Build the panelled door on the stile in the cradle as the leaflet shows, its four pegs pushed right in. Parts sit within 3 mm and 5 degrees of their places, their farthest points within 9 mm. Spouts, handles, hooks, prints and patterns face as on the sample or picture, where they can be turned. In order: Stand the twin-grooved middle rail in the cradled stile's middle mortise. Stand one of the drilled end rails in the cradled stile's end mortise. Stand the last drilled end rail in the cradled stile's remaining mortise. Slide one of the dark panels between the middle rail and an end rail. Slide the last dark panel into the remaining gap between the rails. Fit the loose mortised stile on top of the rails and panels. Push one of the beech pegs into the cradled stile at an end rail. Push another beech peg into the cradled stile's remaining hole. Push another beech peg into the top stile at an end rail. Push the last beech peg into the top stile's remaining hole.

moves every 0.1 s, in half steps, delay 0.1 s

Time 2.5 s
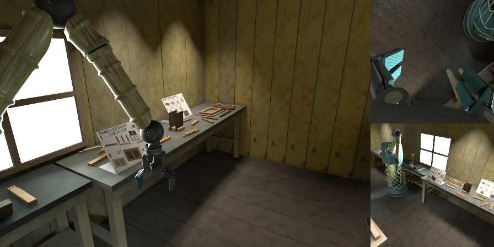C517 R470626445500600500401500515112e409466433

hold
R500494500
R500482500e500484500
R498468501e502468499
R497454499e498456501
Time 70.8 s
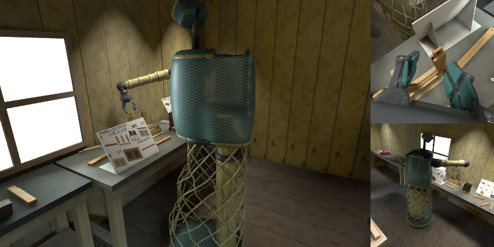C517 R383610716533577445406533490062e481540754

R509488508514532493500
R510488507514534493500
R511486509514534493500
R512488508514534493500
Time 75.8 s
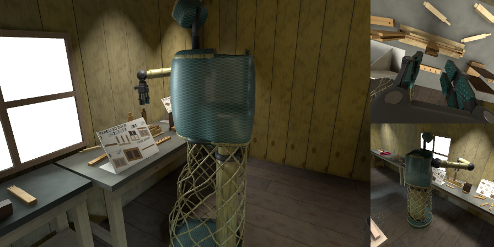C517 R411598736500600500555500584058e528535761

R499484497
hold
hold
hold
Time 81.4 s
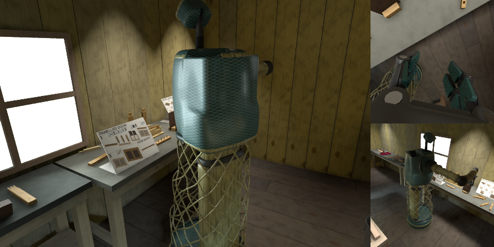C517 R558593773500600500598500521062e660535709

hold
R490508507500502500500
R482522522500504500500
R473542542500506500500
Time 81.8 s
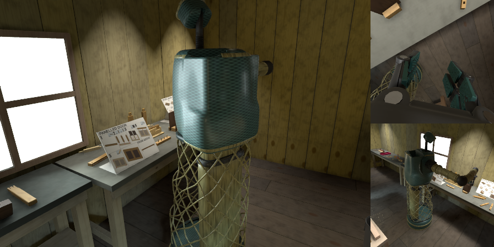C517 R557594773500600500598500520062e659534710

R467556557500508500504
R461566565500510500500
R456568569500510500500
R455570571500510500500
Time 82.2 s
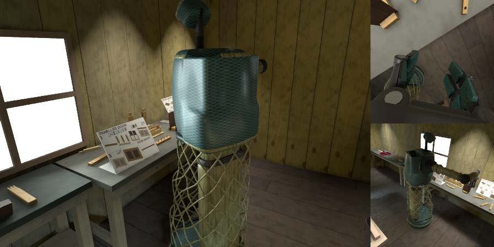C517 R551605785500600499599500515066e650532719

R452568571503512500500
R452568571503512500500e426508548
R453568572502512501500e422516548
R456570572502512501500e418522547
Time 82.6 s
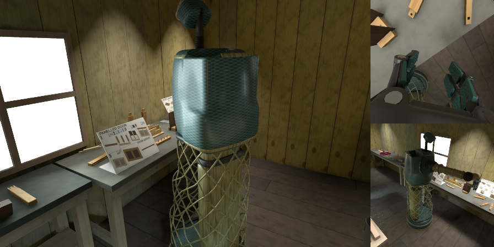C517 R541620800500600499600500506066e633531731

R455572574503512500500
R455572574504512501500
R453568572504512501500
R455568571503512500500
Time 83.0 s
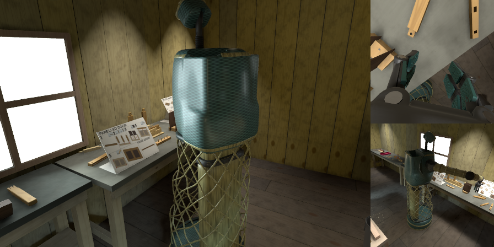C517 R531636816500600498600500498066e614536740

R455570571503512500500
R453572572504512501500
R453570572504512501500
R456564565502510501500
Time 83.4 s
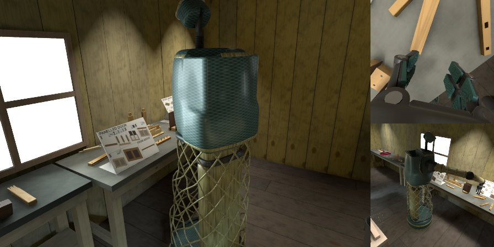C517 R521652832500600499599500488066e591546747

R462556557503508500500
R470542542504508501500
R480528528
R492512514503502500500
